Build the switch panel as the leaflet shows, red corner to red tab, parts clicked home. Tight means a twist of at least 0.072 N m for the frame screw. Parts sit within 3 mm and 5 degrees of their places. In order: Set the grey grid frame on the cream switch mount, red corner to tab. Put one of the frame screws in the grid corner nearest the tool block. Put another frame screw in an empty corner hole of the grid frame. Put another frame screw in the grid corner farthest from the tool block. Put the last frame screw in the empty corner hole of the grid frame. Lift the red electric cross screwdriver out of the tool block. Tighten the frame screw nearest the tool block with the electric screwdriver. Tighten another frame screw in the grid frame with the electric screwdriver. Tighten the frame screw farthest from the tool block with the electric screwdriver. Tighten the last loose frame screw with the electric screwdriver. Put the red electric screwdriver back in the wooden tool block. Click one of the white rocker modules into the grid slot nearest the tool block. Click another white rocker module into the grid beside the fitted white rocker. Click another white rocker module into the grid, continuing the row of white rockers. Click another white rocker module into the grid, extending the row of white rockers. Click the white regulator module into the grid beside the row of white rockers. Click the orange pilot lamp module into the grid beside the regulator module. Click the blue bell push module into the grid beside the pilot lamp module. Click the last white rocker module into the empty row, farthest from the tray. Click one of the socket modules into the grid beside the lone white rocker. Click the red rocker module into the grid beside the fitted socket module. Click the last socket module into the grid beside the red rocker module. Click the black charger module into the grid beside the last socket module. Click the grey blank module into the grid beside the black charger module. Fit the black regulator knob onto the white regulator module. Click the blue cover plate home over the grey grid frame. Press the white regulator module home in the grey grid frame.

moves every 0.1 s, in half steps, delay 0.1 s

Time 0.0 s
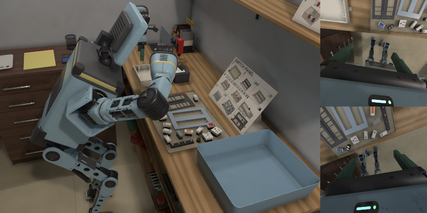C535 R510685540500600500517500402110e500651466 L479672613499600500517500402110e458645681

hold
R500494500e511514505 L500494500e509504498
R498480499e529532515 L498480499e522506496
R498464499e535534523 L498464499e527498493
R500452500e531522528 L500452500501500498500e524488490
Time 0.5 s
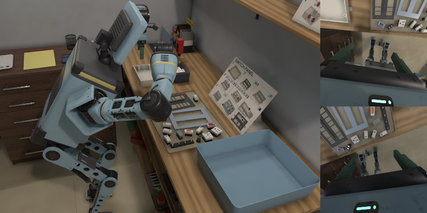C535 R509682540500600500517500402110e503654467 L478669613499600500517500401110e460646680

R500452500e518502524 L500452500e520482489
R500458500501500498500e505480512 L498458499e513478491
R500464500e497468503 L498464499e506474495
R500466500e496464501 L500466500e501470498
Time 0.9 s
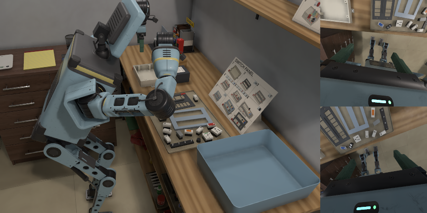C535 R510671540501600501517501401110e507654472 L478658613500600500517500401110e464642678

R500474500499500502500e494464498 L502472501499500502500e498468501
R502490501e497478497 L504488501e497482503
R502502501499500502500
hold
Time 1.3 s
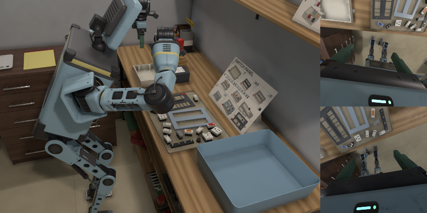C535 R510668540500600500517500402110e506648471 L479654613499600500517500401110e464636678

hold
hold
hold
B499498493
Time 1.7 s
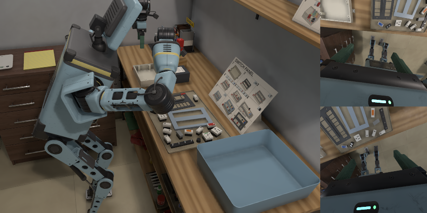C535 R510667540499600500517500402110e506648471 L479654613499600500517500401110e464636678

B498494479
B497489463
B496485449
B494482439
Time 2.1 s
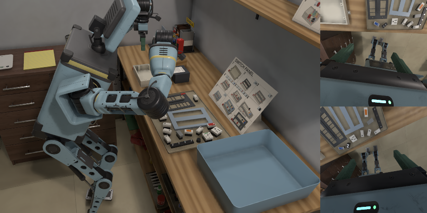C535 R507667528499600500509500400110e500648463 L482654603499600500509500400110e471636672

B493481434
B494481434
B494482438
B495485448
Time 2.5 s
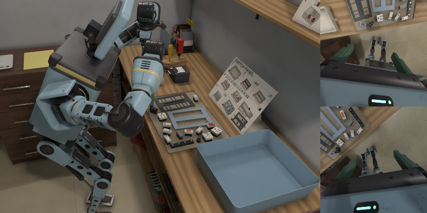C535 R497667499500600501489501401110e477648438 L487654578500600500489500401110e490636648

B497489461
B498494478
hold
hold
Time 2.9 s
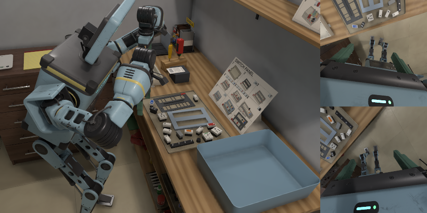C535 R490667485500600501479501402110e461648424 L488654565500600501479501402110e499636631

hold
hold
hold
L500500498
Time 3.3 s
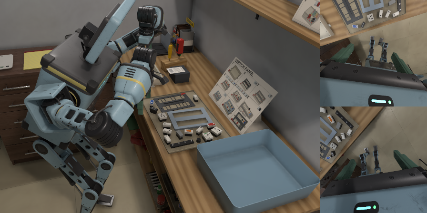C535 R490667486500600501480500402110e461648424 L488654566500600500479500402110e499636632

hold
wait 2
E505501
E525507
E556515
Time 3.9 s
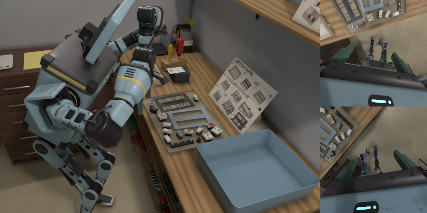C535 R490667486500600501479500402110e461648424 L488654565500600500479500402110e499636632

E589524
E616530
E629534
E627534
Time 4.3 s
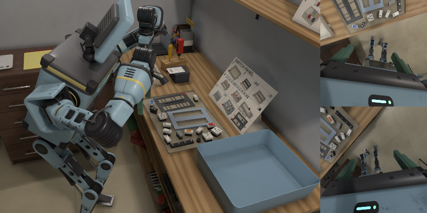C535 R490667486500600501479500402110e461648424 L488654565500600500479500402110e499636632

E610529
E580521
hold
hold
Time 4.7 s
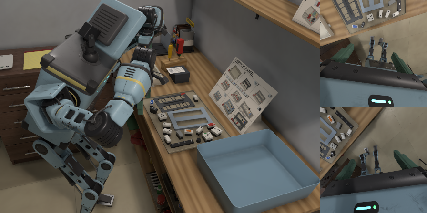C535 R490667486500600501479500402110e461648424 L488654565500600500479500402110e499636632

hold
hold
hold
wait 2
Le496494504
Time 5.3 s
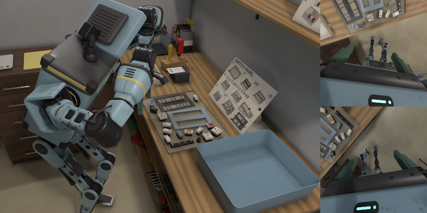C535 R490667486500600501479500402110e461648424 L488654565500600500479500402110e499636632

Le484480512
Le473466518
Le470464518
Le469464516
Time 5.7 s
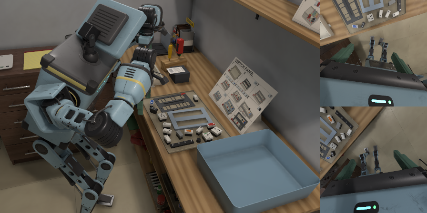C535 R490667486500600501479500402110e461648424 L488654565499600500479500402110e496632634

Le467464515
Le466464513
hold
hold
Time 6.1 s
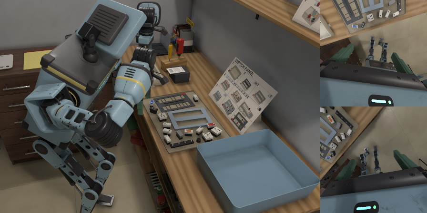C535 R490667486500600501479500402110e461648424 L488654565499600500480500402110e489624638

hold
R499508490e486492488 L506508506500500500460
R496520479e472492474 L508520514500500500460
R491536462e454492458 L514538523500496500460e495518527
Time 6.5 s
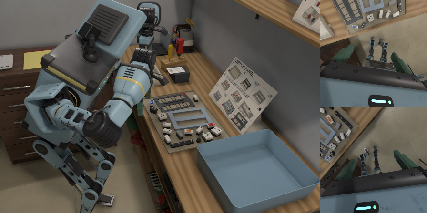C535 R490669485500600500479500402110e460647423 L489655566499600500480500402100e488624639

R488550445e435490446 L523554533501490499460
R486562430e425500442 L530570546501484499460
R483570425e429524443 L536584554500480500460
R484572423 L538592560500478500470
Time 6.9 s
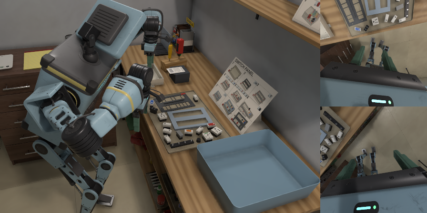C535 R487681472500600501479501402110e446646413 L495669574500600500489500401043e488631647

R486572422 L540594562499478499500
R483572422 L540596562499478499500
R482572423 L540594562501476499500
R484566429 L538594560501476499500
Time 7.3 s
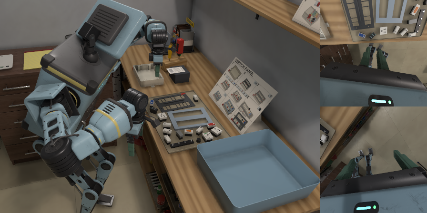C535 R483697455500600501480501402110e432657402 L504690588500600500506500400020e484646660

R486556436 L538594560500478500500e471548536
R491540456 L538596560500478500500e468544536
R493524473 L539596557500478497500e473544529
R499510487 L534600553501478499500e478540524
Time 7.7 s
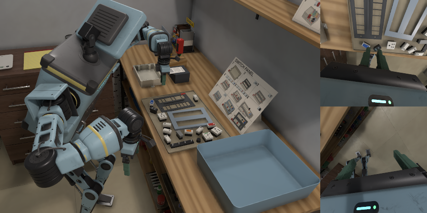C535 R480708443500600501480501402110e419664398 L512711601500600500524500403020e478657668

R500504497 L529598544500480500500e486532514
L521588530499486499500
L511574517500492497500
L503550506
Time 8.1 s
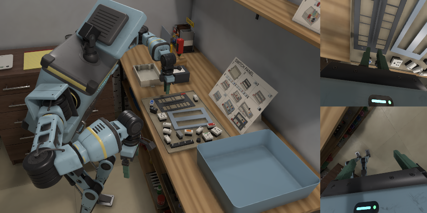C535 R480709442500600501480501402110e418665398 L518732609500600499536500407020e475665672

L500530500
L501514499
hold
hold
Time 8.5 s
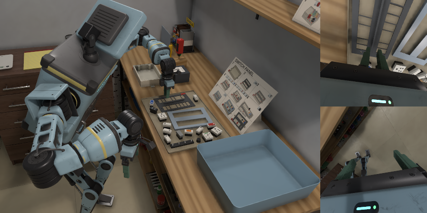C535 R480709442500600501480501402110e418665398 L518738609501600500537500407020e475667672

hold
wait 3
L500510500
L500524503
L500540503500500503500
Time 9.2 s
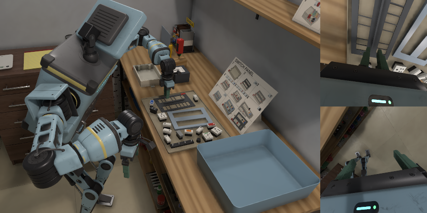C535 R480709442500600501480501402110e418665398 L518739610501600500537500407020e476668672

L499550501
L499544501
L500532500
L500522500
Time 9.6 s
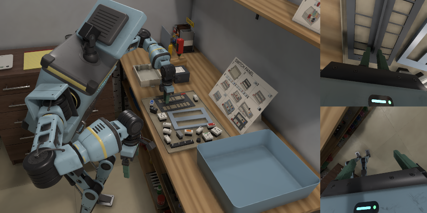C535 R480709442500600501480501402110e418665398 L518749610499600500537500407020e477670671

L500512500e504498496
L500506500e503496497
Le501498499
hold
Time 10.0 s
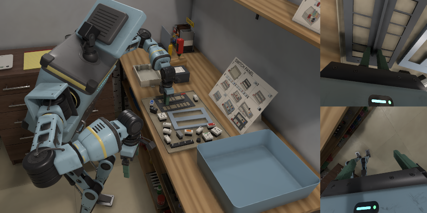C535 R480709442500600501480501402110e418664398 L518751610499600500537500407020e478670670

L500498500500500500480
hold
hold
hold
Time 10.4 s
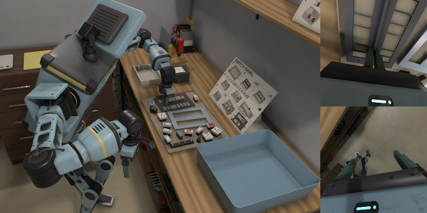C535 R480709442500600501480501402110e418664398 L518751610499600500537500407005e478671670

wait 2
L500488500
L500474500
L500452500
L499430501501496499500
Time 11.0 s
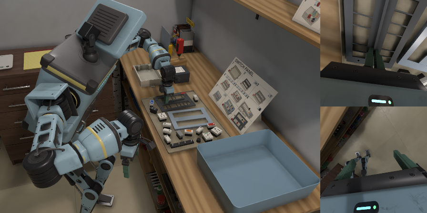C535 R480709442500600501480501402110e418664398 L518749610499600500537500407005e477670670

L493416513501486499500
L485412528500474500500
L472420555500458500500
L459432581500446500500
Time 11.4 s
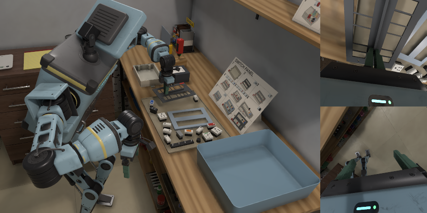C535 R480709442500600501480501402110e418664398 L516731613500600500546500411005e471667674

L449446597500442500500
L443460602500440500500
L443470605501440501500e386540523
L443478608501440501500e394546514
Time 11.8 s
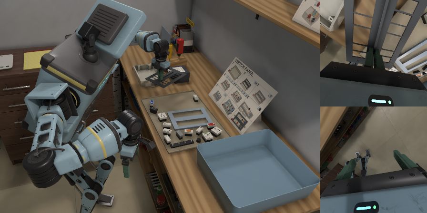C535 R480709442500600501480501402110e418664398 L506719633500600500579499439005e449670684

L443486608501440501500
L440492608501440501500e397524499
Re501500499 L440502608501442501500e397494494
L441512606501442501500e400468488
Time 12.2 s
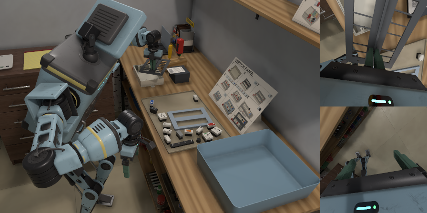C535 R480709442500600501480501402110e418664398 L494715656500600499598500480005e425679686

L449528594503444500500e415466487
L460544577501452499500
L475558549501468499500
L487564524503482500500
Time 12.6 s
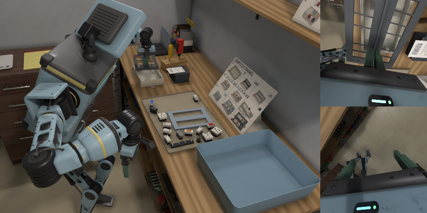C535 R480708442500600501479501402110e418664398 L483721676500600499598500521005e407674683

L496550507
L499532501
L500514500500500500500
hold
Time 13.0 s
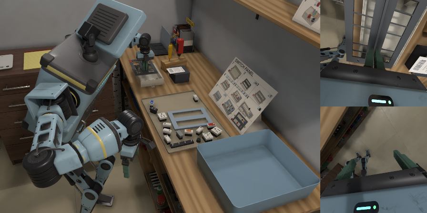C535 R480709442500600501479501402110e418664398 L481732680500600500596500529005e405673683

hold
hold
L500500500
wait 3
L507504499501500501500e511504503
L517510497e523504506
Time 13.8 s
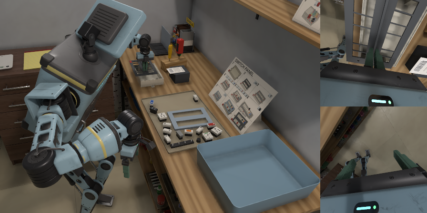C535 R480709442500600501480501402110e418664398 L481733680500600500596500529005e405673683

L528516498501498504500e537504509
Re499504499 L533520499501498504500
L530522499503498503500
L521522499501498501500
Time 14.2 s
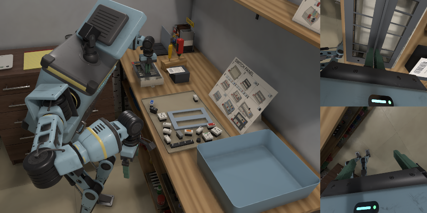C535 R480709442499600501480501402110e418665398 L487736679497600501595503530005e412674685

L510522499
L504514499
L504506499
L506504497
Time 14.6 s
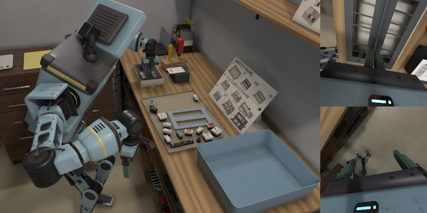C535 R480709442500600501480501402110e418664398 L490740679496600501595503531005e416673685

L507504496
L507504496
L506506497499502496500
L504508499499502493500
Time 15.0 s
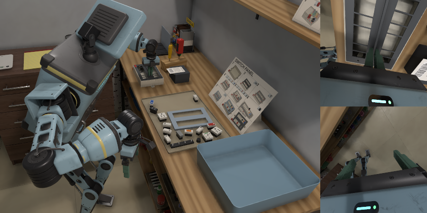C535 R480709442500600501480501402110e418664398 L491741679496600501595503531005e418673685

L501506499500500494500
L499506501
hold
hold
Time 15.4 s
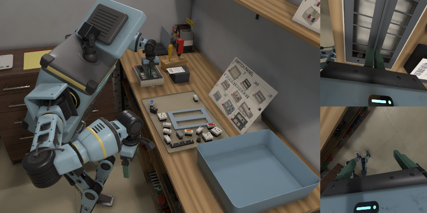C535 R480709442500600501479501402110e418664398 L491741679499600501595500531005e416673685

hold
L500506500499500499515
hold
hold
hold
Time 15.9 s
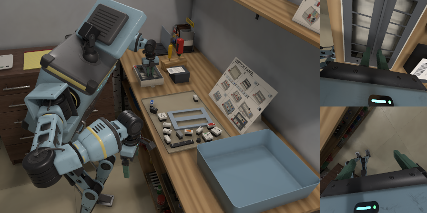C535 R480709442500600501479501402110e418664398 L491742679500600500595500531020e415673685

hold
hold
L497492500e496510499
L497476497e493506498
L506458486500504500500e503502500
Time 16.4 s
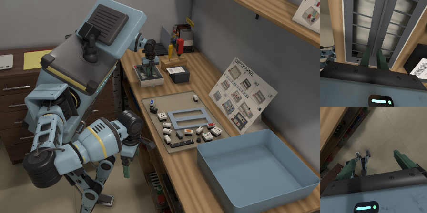C535 R480709442499600501480501402110e418665398 L491740679500600500595500531020e415674685

L516450468500512500500
L532460436500530500500
L546472409500548500500
L553486396499562501500
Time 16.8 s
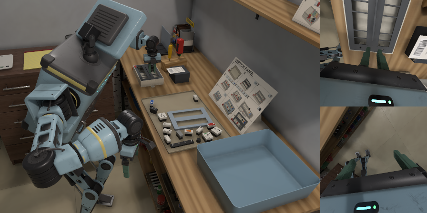C535 R480709442500600501480501402110e418665398 L495731668501600500599499515020e419674686

L554494389499566501500
L553500385500568500500
L549500384500568500500
L546500383500568500500
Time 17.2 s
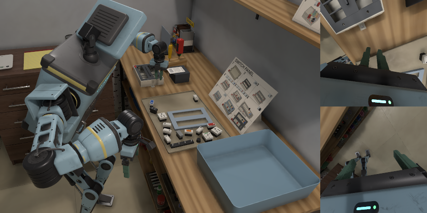C535 R480709442500600501480501402110e418665398 L507730644500600500593500464020e439671686

L545498382500568500500
L540498381499568501500e614490460
L538500380499568501500e611484448
L535498380499568499500e606484440
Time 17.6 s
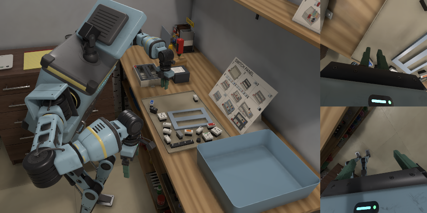C535 R480709442500600501480501402110e418664398 L515729617500600500563501422020e464670678

L529500377500568500500
L526498377500568500500
L525498376499568499500
L521500377499568499500
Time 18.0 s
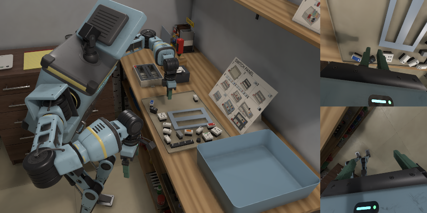C535 R480709442500600501480501402110e418665398 L522729590500600501515501401020e487668662

R500500500 L519498376500568500500e574494398
L515500377500568500500e563494398
L511500376500568500500e553498396
L507500374499568501500e544502391
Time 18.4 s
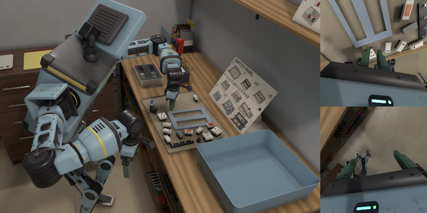C535 R480709442500600501480501402110e418664398 L525729563500600501463501407020e503667639

L504498374500568500500e536504385
L502498376499568499500e526502383
L499504378499566499500e516504384
L499512387499560499500e508510390
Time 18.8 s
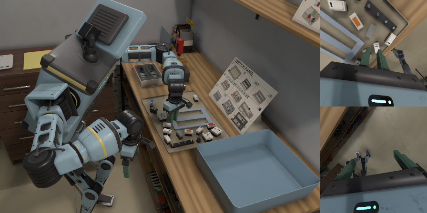C535 R480709442500600501479501402110e418664398 L526729535500600500421500438020e511667613

L499526398500550500500e501520397
L500542431499530499500e497526431
L501552463499514499500
L502546490
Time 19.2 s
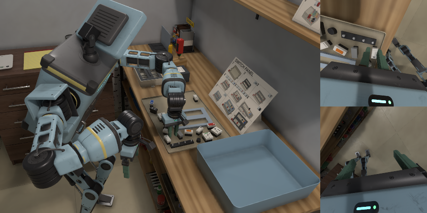C535 R480709442500600501480501402110e418665398 L525736516500600500406500466020e511671592

L501532499
L501518501
hold
hold
